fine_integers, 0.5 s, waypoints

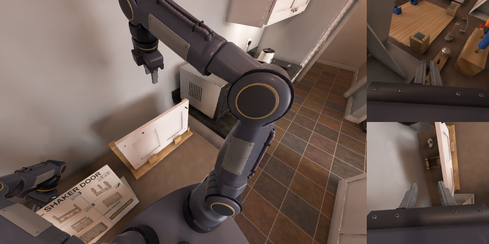R 490 -141 1362, 36 -5 -93, -93 -14 -35, 42. L 392 530 901, -59 60 -54, 70 71 2, 7. Base. Head -29 49. Camera 42 -36 1598, 58 -32 -75, -48 -88 0
48954,-14124,136242,-21791,19162,-4479,4187,39174,53008,90118,-8144,-20176,-4766,663,0,0,0,-4996,8501

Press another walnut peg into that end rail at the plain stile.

48946,-14145,136227,-21785,19161,-4472,4187,38889,47259,102906,-7303,-23068,-5370,46,27,-5,9,-5002,8489
